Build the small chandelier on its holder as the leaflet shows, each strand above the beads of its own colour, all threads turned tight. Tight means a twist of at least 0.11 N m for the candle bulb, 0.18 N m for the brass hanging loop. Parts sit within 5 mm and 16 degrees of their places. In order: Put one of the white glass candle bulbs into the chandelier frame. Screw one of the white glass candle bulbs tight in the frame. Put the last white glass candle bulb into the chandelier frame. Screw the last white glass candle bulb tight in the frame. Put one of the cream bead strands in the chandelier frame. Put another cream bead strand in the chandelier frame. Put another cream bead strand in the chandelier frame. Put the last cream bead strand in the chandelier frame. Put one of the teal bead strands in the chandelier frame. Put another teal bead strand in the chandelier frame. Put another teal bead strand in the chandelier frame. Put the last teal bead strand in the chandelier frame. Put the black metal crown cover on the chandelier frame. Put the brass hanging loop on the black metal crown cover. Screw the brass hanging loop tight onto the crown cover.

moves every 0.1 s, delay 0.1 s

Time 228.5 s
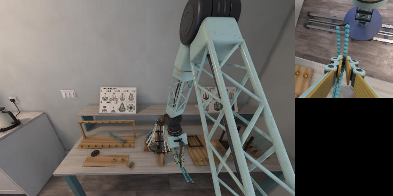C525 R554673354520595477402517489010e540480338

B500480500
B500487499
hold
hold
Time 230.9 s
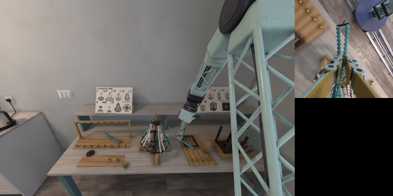C525 R563649393481598491435480426010e566474329

R491491544508480517500
R488495543508480517500
R485498542508480517500
R482502541508480517500
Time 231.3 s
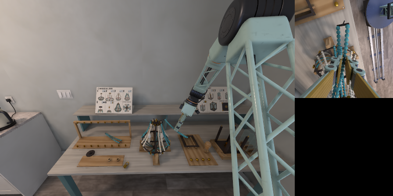C525 R560645411463592491464477409010e572482338

R480505539508480517500
R479509536508480518500
R479511534508481519500
R478513532507482519500
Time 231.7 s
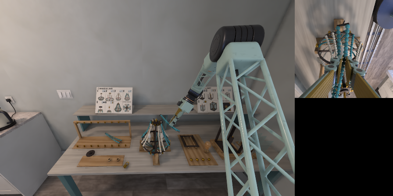C525 R552646427447584486498482402010e577496353

R478514529507482519500
R477516525508482519500
R478517522508483520500
R478518518507484520500
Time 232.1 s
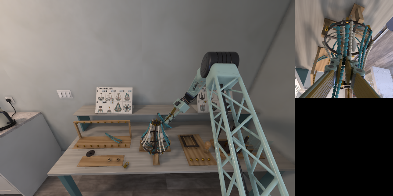C525 R543650439434571476529495404010e579517370

R480519515507485519500
R482518510506487518500
R485517505505489515500
R489516497504494510500
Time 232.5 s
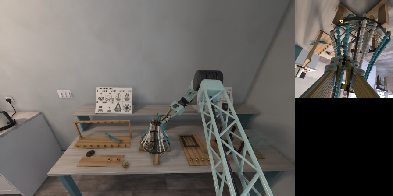C525 R536657446425556466550514414010e580539382

R492515490502498505500
R496509490
R499504496500500500500
R500500499
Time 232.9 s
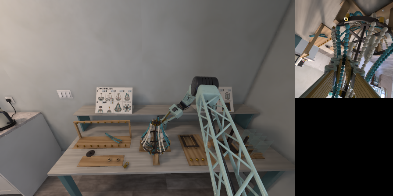C525 R532663444421549464552523418010e580546386

hold
hold
hold
R500501500
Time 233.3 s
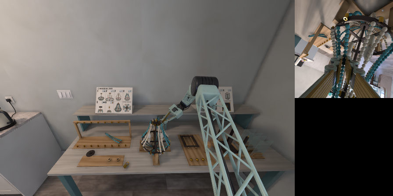C525 R532663444422550463553522418010e580546386

R500502500
R499504501
R499504501
R499504500
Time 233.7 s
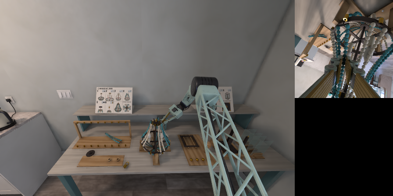C525 R532664444422550463553522418010e580546386

R500504500
R500505500
R500505500
R500505500
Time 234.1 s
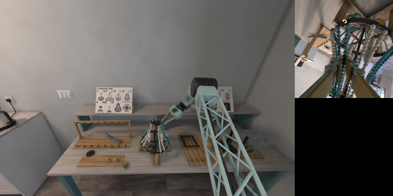C525 R532665444422550463553522418010e580547386

R500505500
R500505500
R500505500
R500505500
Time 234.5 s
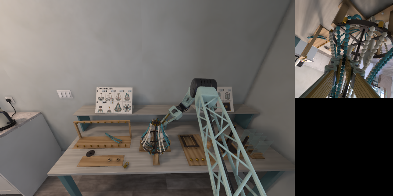C525 R532668444422550463553522418010e580549387

R500504500
R500503500
R501502500500500499500
hold
hold
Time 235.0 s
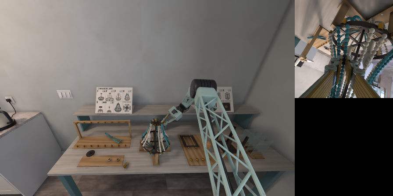C525 R532669444422550463553522418010e580550388

R500500500500500500500
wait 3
R500500500500500500510
R500500500500500500508
hold
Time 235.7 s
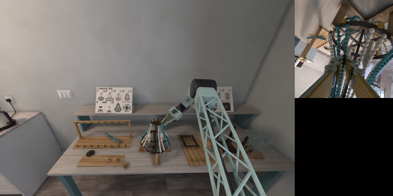C525 R532669444422550463553522418010e580550387

hold
R501497501
R505491503
R508482506500500499500
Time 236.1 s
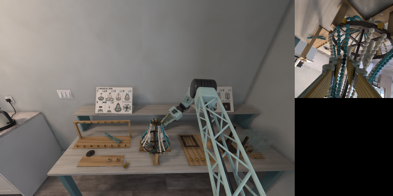C525 R532668444422550462553522418018e580550387

R507474510500502498500
R494475514500505495500
R471486519501509490500
R449499521501513486500
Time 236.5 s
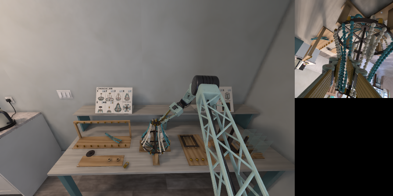C525 R532659449423554466550519416018e579544385

R439506518500515484500
R438509514500517483500
R438512509499518482500
R438515502498518482500
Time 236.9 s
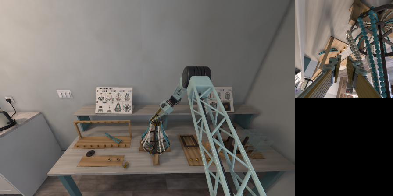C525 R508662456430569480535508407018e563531381

R439519496497517483500
R440521491496517484500
R441522487496517485500
R442523485497518485500
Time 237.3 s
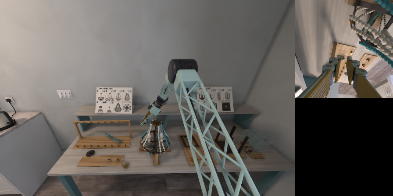C525 R483669454444582489512496401018e541522376

R443524484498518486500
R443525483499518487500
R444526483499518488500
R446525483500518488500
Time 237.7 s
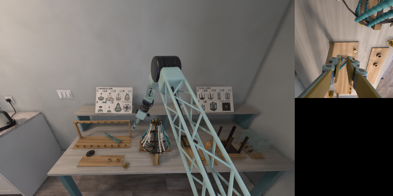C525 R460680448458591498486491401018e519518370

R449525485500517490500
R452524487501516491500
R455523489501515493500
R457523490502514494500
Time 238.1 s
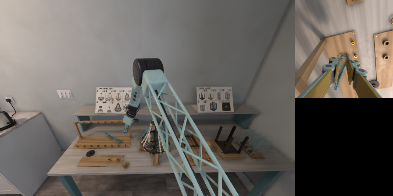C525 R440690442471596505462493408018e498521365

R458523492502513495500
R462525494502511496500
R471531498502508498500
R481532502502505499500
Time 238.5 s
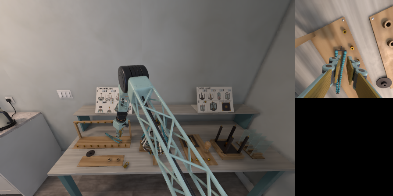C525 R423700439479597511446498416018e481528362

R490528503
R495520502
R499510501
hold
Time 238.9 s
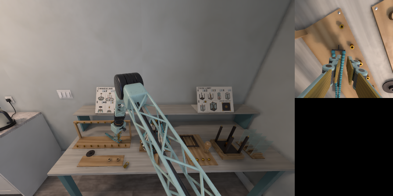C525 R419710440480597512444499417018e475537364

hold
hold
R499507502501499500500
R497513503
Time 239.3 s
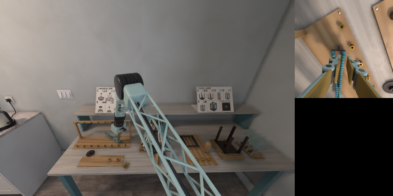C525 R419710441480597513444499417018e475537364

R496519503501500500500
R496518503501500500500
R497515503
R497512502501500500500
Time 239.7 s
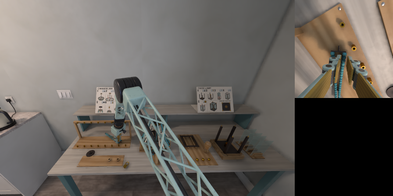C525 R418717442480597514445500417018e473543366

R498506501
hold
hold
hold
hold
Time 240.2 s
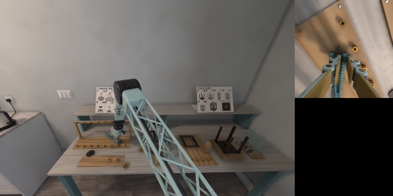C525 R417720442480597514445501417018e472545367

R500500500500500500482
hold
hold
hold
hold
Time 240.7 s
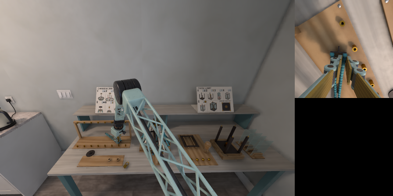C525 R417720442480597514445501417011e472545367

hold
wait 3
R500496500
R500491500
R500485500
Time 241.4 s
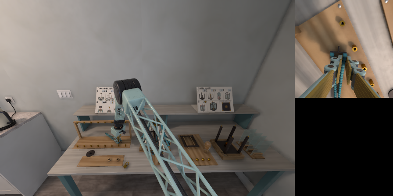C525 R417719442480597514445501417011e472545367

R500482500
R500481500
R501483500
R500489500
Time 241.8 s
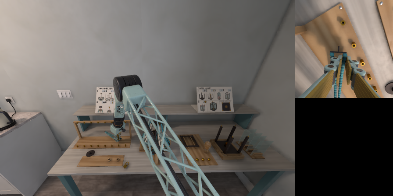C525 R417712442480597515445501417011e473540365

R500496500
hold
hold
R501491499500499500500
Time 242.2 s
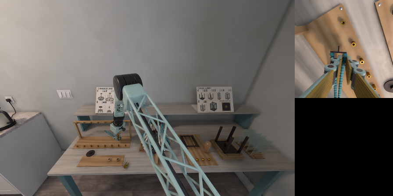C525 R417710442480597514445501417011e474538364

R502484497500497499500
R505484491499492497500
R508492485497486494500
R512497480496481492500
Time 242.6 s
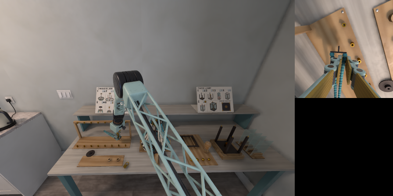C525 R419705440481597512451502413011e475534362

R515496478495478491500
R518496477494476491500
R520496477493475491500
R521495477493475490500
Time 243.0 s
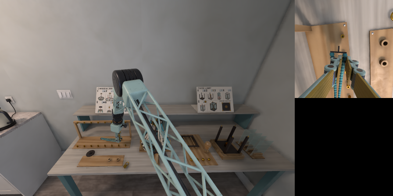C525 R425703431490600502482500402011e475532361

R522495477493476490500
R524495478493476490500
R525494478492476490500
R526493479492476490500
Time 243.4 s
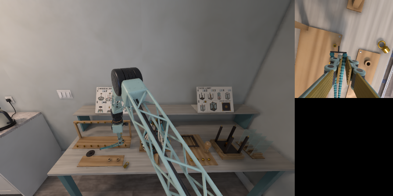C525 R434701421503600492516492402011e474530360

R526492480492476490500
R527492480492476490500
R527492480491476489500
R527493481491476489500
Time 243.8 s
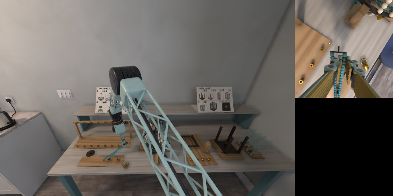C525 R445698413518597486546479414011e473528358

R528493482491476489500
R528493482491476489500
R527493483491476489500
R526494484491476488500
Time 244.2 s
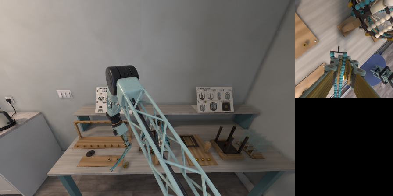C525 R456695405536592484568463437011e470528355

R526494485491476488500
R526494486491477488500
R526493486491477488500
R525494488492477487500
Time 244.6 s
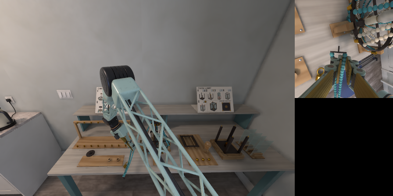C525 R467692399553584488578446468011e466527352

R525494489492477487500
R524494490491477486500
R522493491491477486500
R521493492492477486500
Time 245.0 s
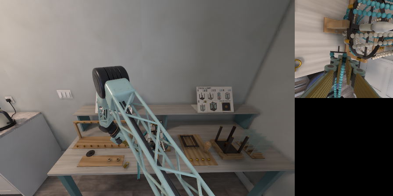C525 R477690395568573498573432501011e460527348

R521493493492478486500
R520493495492478486500
R519493497492478485500
R517493497492478485500
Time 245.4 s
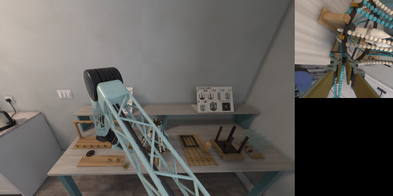C525 R486687392578561514555423530011e455528344

R516493498492479485500
R515493499492479484500
R514493500492479484500
R513493500492480484500
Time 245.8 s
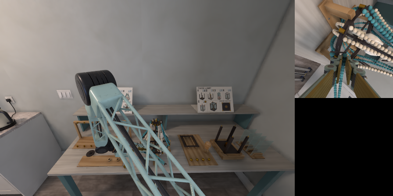C525 R492684392582548531526419553011e449530340

R512493500491480484500
R512493501491480483500
R511493501491481483500
R509493501491482482500
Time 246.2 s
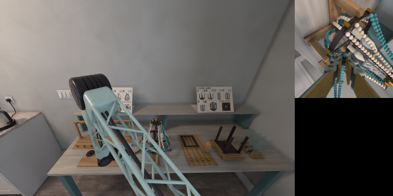C525 R498681392579535550492425566011e444534338

R508494501491482482500
R507495501491482482500
R506496500491482482500
R504497499491482482500
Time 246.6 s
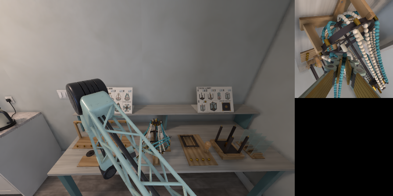C525 R501678392571525565457441569011e440538337

R503497499491483483500
R501498498492483483500
R500500497491483483500
R497502496492482483500
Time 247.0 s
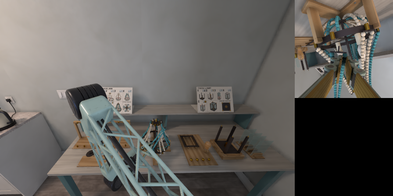C525 R502677392558519579429464561011e438544338

R497503495492483483500
R496504495493485486500
R497506497494488489500
R500509504496492493500
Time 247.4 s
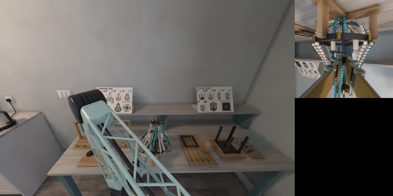C525 R500678390542518589411488545011e436551340

R503511510
R503508509500499499500
hold
R500500499
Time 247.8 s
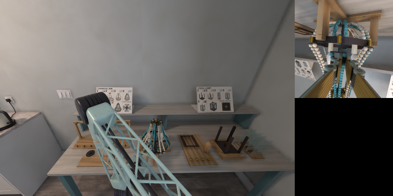C525 R501682392539518590409493540011e438556345

hold
hold
hold
R500501500
R500502500
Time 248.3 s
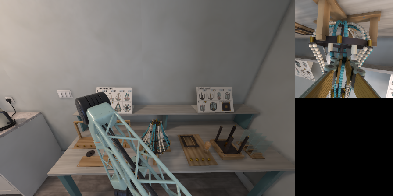C525 R501682392538518591409493540011e438556345

R500503500
R500504500
R500504500
R500504500
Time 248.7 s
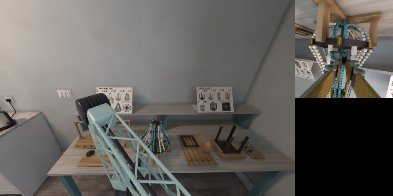C525 R501683392538518591409493540011e438557345

R500504500
R500505500
R500505500
R500505500
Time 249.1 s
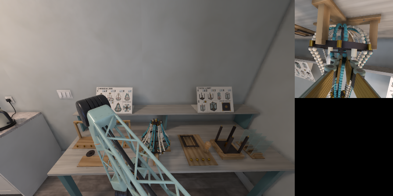C525 R501685392538518591409493540011e437560346

R500504501
R500505500
R500505500
R500505500
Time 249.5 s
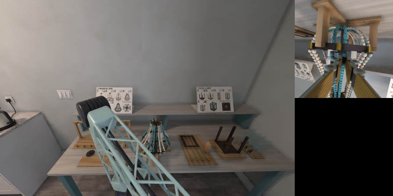C525 R501687392538518590409493540011e437562346

R500504500
R500502500
hold
hold
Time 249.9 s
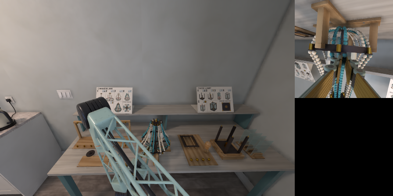C525 R501688392538518591409493540011e436563346

R500500500500500500500
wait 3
R500500500500500500510
R500500500500500500508
hold
hold
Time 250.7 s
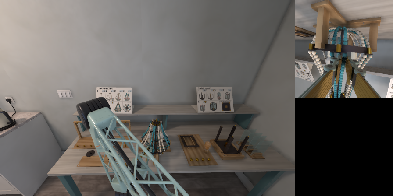C525 R501688392538518591409493540018e436563346

R499500497
R495499488
R489499483499501502500
R482501485499504508500
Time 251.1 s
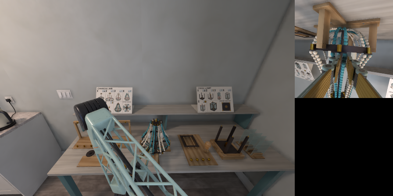C525 R500688389538518591408493540019e434563344

R477504494498508514519
R469508501497511519500
R463509505495513523500
R459510506494513524500
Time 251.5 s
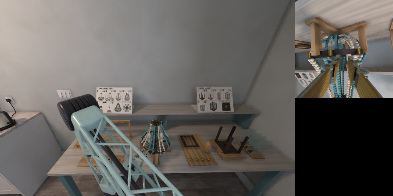C525 R489690387543528586417476550029e429554334

R457509505494512525500
R454508505494512525500
R453507505493513524500
R452508506492514524500
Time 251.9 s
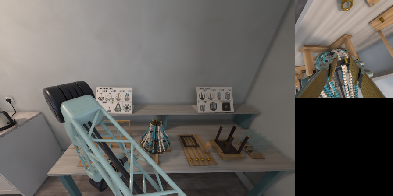C525 R471694390546546576440454565038e432538326

R452509506492515523500
R451509506493515523500
R449509507493515523500
R449508507493515523500
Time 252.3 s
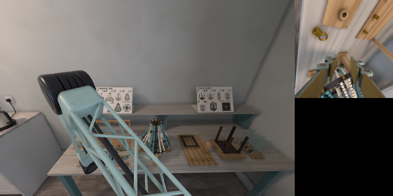C525 R451698392545566561472446579038e436528323

R448507508493515523500
R447506508494515524500
R446507509495515524500
R446506509495515523500
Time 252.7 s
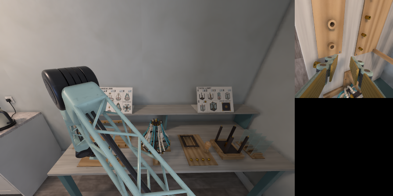C525 R429701394535582546508448585038e439525324

R445506509495515523500
R446506509495515523500
R446506509495515524500
R446506509496515524500
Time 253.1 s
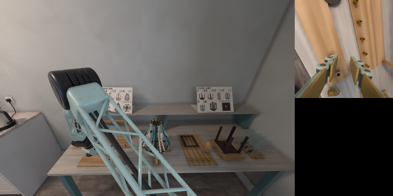C525 R405703398519592535542460582038e440526327

R446505509497515524500
R447505509497516524500
R449504511497515524500
R451502512498515524500
